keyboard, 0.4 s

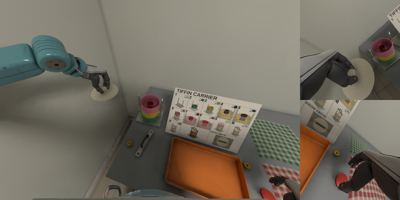R 519 566 13, 0 100 0, 63 0 78, 65, tips 15 7 124, 21 87 125, 4 87 125. L -217 302 367, 0 100 0, -26 0 -97, 20, tips 16 -28 124, 22 -63 125, 4 -62 125. Base. Head 0 46. Camera 629, 0 72 69, 100 0 0

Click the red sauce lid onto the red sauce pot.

R> d3 f1 s4 e1 L> x15
